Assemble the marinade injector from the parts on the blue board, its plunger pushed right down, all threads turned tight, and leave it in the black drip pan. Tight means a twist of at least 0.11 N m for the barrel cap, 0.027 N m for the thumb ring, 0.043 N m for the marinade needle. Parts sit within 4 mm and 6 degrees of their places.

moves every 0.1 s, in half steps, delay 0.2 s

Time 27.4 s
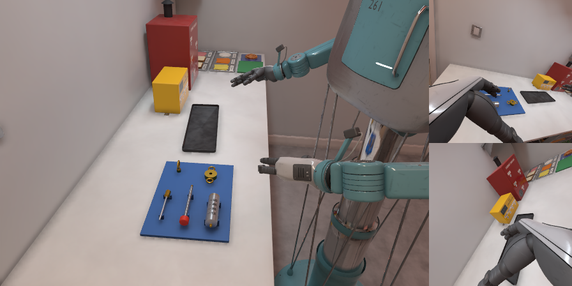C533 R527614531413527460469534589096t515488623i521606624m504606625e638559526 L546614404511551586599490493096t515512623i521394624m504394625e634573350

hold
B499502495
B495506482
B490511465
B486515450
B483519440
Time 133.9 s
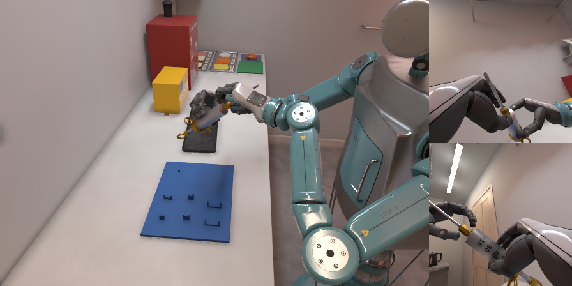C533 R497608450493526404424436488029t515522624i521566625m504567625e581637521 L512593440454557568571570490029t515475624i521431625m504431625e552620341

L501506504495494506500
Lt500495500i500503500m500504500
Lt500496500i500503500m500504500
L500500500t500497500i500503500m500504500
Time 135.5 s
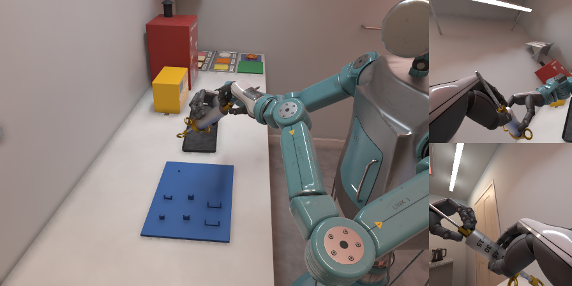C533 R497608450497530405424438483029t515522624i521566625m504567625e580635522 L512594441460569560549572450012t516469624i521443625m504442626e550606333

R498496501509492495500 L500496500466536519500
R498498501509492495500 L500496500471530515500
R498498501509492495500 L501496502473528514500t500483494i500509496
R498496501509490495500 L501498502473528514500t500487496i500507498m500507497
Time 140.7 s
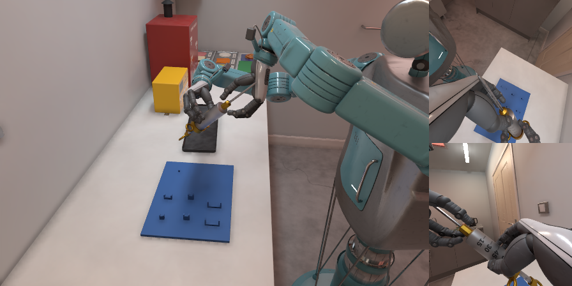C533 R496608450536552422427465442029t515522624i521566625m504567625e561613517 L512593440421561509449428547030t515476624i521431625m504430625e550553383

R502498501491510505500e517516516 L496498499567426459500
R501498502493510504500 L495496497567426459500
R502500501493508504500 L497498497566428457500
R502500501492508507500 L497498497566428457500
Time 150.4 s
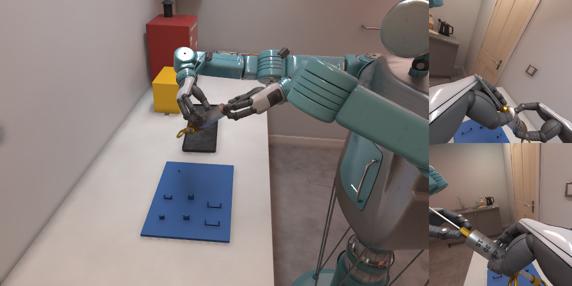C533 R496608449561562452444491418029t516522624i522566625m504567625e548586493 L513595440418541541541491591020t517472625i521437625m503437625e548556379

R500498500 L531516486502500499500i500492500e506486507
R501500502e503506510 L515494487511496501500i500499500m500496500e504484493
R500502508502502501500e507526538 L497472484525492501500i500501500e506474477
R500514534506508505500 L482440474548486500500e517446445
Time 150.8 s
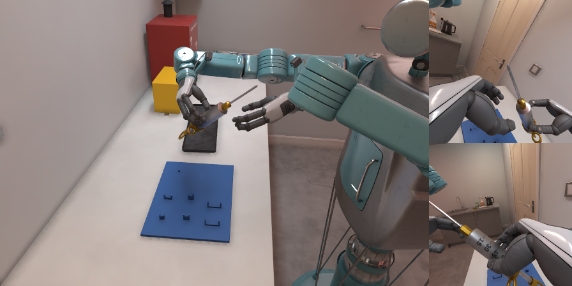C533 R496608449561562451444491418029t516522624i522566625m504567625e548585491 L521599437418540542541490591049t515485625i521420625m504421625e548556380

R499516559507516508500 L475414459571482500500e534420419
R501530587510524512500 L475406443583478498500e540428396
R499536609513528515500t501523493i499484495 L474408433588474494500e529464383
R498544620515530516500 L471420423589474492500
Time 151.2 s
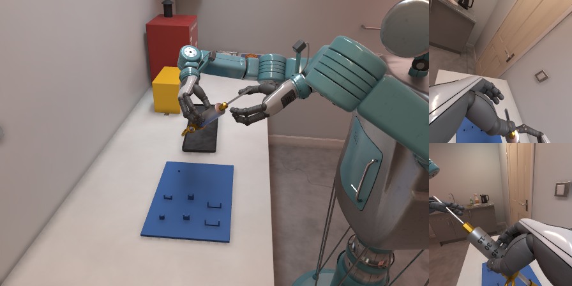C533 R495611458554567450438492422029t518523624i521567626m504567625e551593505 L517584430413522545531454583050t515486625i521421625m504421625e552545369

R499544621516532518500 L468434414589472492500
R499542621516532518500 L467452403587472491500
R499542623515532516500 L466466400586470489500
R499544621515532516500 L462486394586468487500
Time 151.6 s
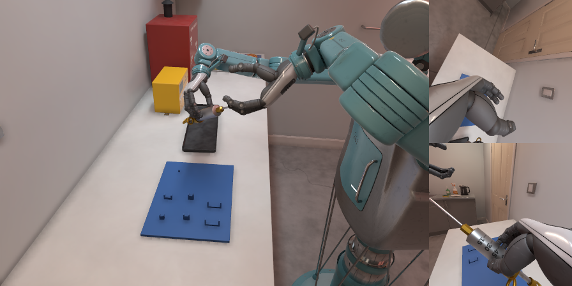C533 R494621483533579448422491437029t516523624i521567626m504567625e563602527 L510568412406500533514410540050t515486625i521421625m504421625e557544343

R499546621518532518500 L461506391585468483500
R499544621518532518500 L465526389580468482500
R500542619518532518500 L467540391573468480500
R500544619516532518500 L470556398565470479500
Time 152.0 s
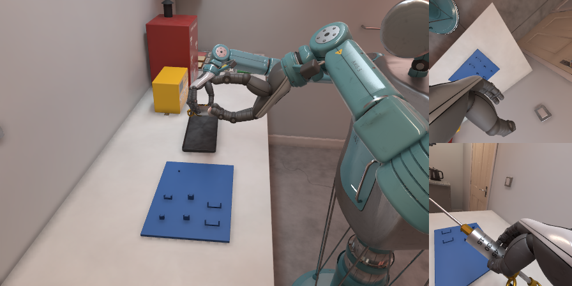C533 R493632510510587453411487456029t516523624i521567626m504567625e576606540 L502566389400497509501402479050t515486625i521421625m504421625e562557319

R498546620516532518500 L474568406560470478500
R498546620517532516500 L479578410554470479500
R498546620517532516500 L483586415548472479500
R498546620518532518500 L489594422543472477500
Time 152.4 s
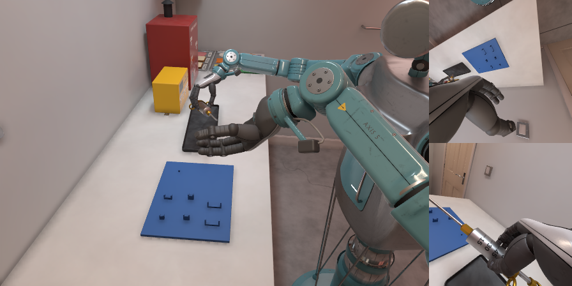C533 R491642536488592463405479476029t516523624i521567626m504567625e588609547 L496579366402514488497423436050t515486625i521421625m504421625e574573303

R498546618518532518500 L495598428539474478500
R498548605515530516500e510514497 L501598435535476479500
R499552586512526513500e497518490 L506594442529478479500
R499556559509518510500e487524483 L506572457520484484500
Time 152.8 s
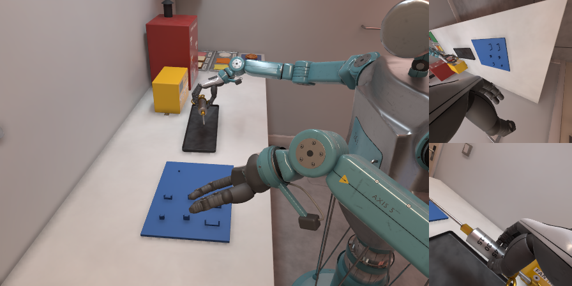C533 R490654564468593482406467498029t516523624i521567626m504567625e593612549 L495603348411537476503450413050t515486625i521421625m504421625e589583294

R497556532506510505500t501523494m500493498e481524479 L505544474512490490500
R498542513e482518482 L503520489505494496500
R501526502e488512489
R499512498e494504495 L500500500500500500500
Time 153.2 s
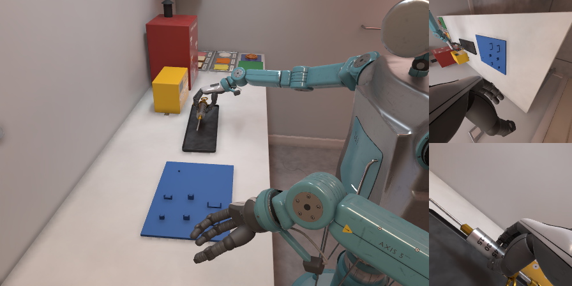C533 R489664574463592489407463505029t516523624i521567626m504567625e591616546 L496614341416547473507459409050t515486625i521421625m504421625e593585292

Re498500499
hold
hold
hold
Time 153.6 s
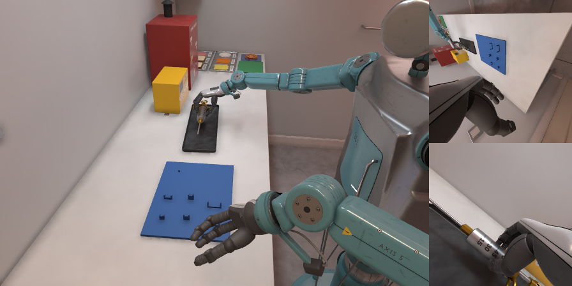C533 R489667574463592489407463505029t516522624i521566625m504567625e589618544 L496615341416547472507460409050t515486625i521421625m504421625e593585292

hold
hold
L502498499
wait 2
L499500498
hold
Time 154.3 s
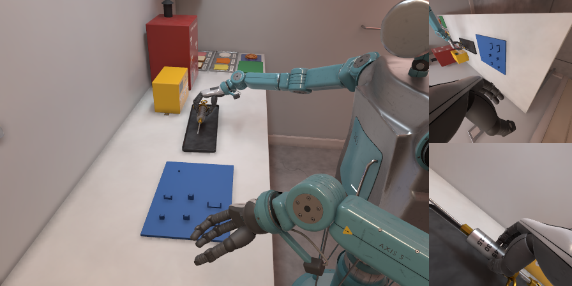C533 R489667573463592489407463504029t516522624i521566625m504567625e589618544 L496614341416547472507459409050t515486625i521421625m504421625e593585292

R502500499502500501500
R504508499504500501500
R506520498506500498500
R505530496510498497500
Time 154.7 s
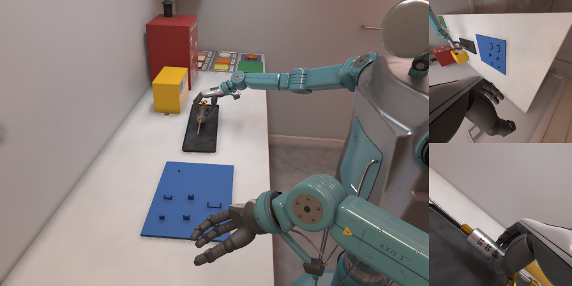C533 R489667573462592490407463504029t516522624i521566625m504567625e590618544 L496614341416547472507459409050t515486625i521421625m504421625e593585292

R505530496
R504522499504500499500
R502514499
R500508500502500499500
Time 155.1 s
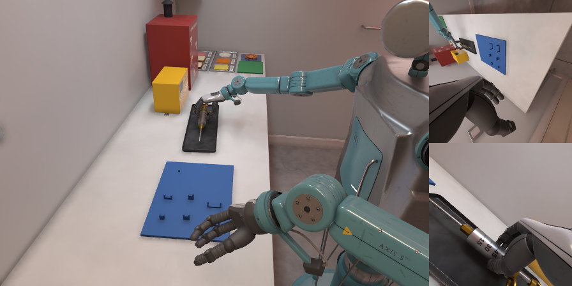C533 R491674573464593494407464501029t516522624i521566625m504567625e590620543 L496614341416547472507459409050t515486625i521421625m504421625e593585292

R500504500
Rt500524493
hold
hold
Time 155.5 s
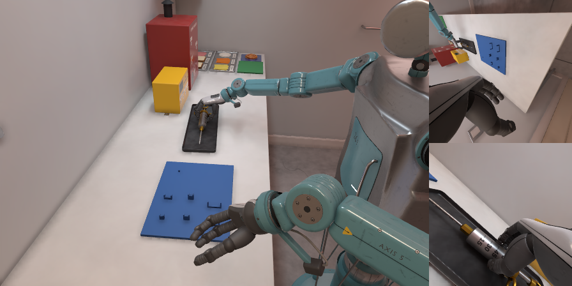C533 R491676573464593495407464501029t516522624i521566625m504567625e589621542 L496614341416547472507459409050t515486625i521421625m504421625e593585292

R500500500t501512497i500493498m500496498
R500500500501500502500t501500500i500501500m500499500
Rt501499500m500501500
R502500499501500502500t501499500i500502500m500502500
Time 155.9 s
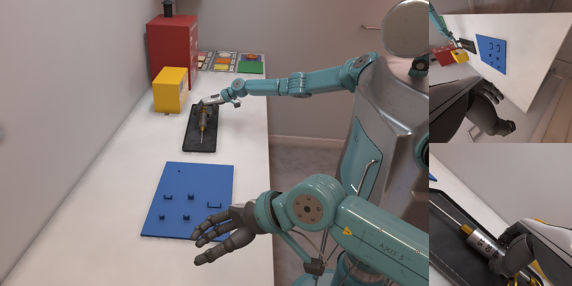C533 R490676573464593495407464501031t515521624i521567626m504568626e589622542 L496614341416547472507459409050t515486625i521421625m504421625e593585292

R502500499499500504500t501499500i500502500m500502500
R502500499499500504500t501498500i500503500m500503500
R502496499t500493500i500509500m500509500
R500490500t500487500i500514500m500513500
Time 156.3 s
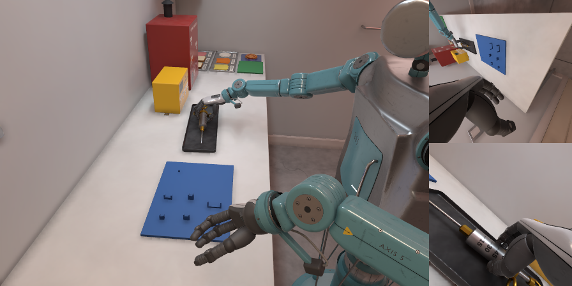C533 R491676573461592495408461501035t515519624i521569626m504570626e590622542 L496614341416547472507459409050t515486625i521421625m504421625e593585292

R501476502i500512500m500512500
R502460501501500496500t500496500
R511442501
R515426502499500496500
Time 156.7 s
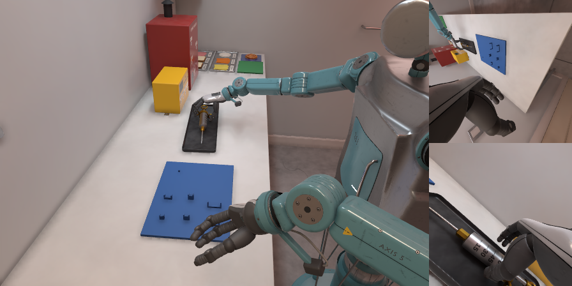C533 R491671573462592495407462501061t515507625i521584626m504584626e593620545 L496614341416547472507459409050t515486625i521421625m504421625e593585292

R520420502t500501500e541450538
R520422502e537450533
R517440501
R510462499
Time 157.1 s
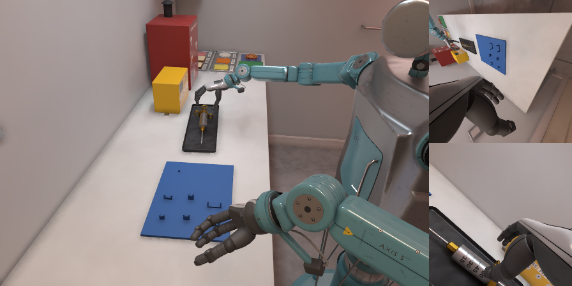C533 R495654574464593495407464502060t515509625i522584626m504585626e601611552 L496614341416547472507459409050t515486625i521421625m504421625e593585292

R504484499
R500494500
hold
hold
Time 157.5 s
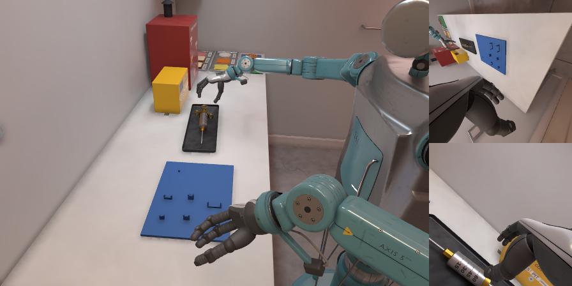C533 R496649573464593495407464501060t515509625i522584626m504585626e603608554 L496614341416547472507459409050t515486625i521421625m504421625e593585292

hold
hold
hold
hold
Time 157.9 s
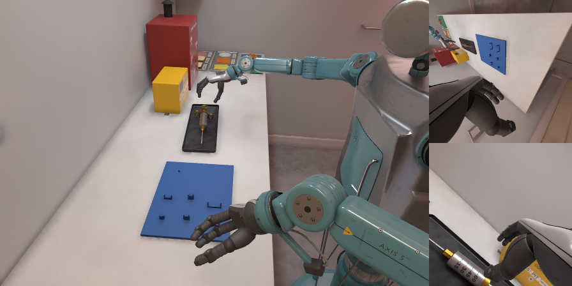C533 R496649574464593495407464501060t515509625i522584626m504585626e603608554 L496614341416547472507459409050t515486625i521421625m504421625e593585292

hold
hold
hold
hold
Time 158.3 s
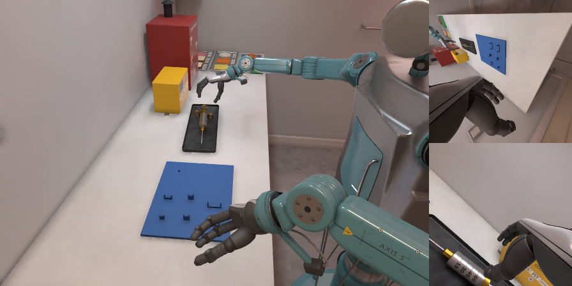C533 R496649574464593495407464501060t515509625i522584626m504585626e603608554 L496614341416547472507459409050t515486625i521421625m504421625e593585292

done
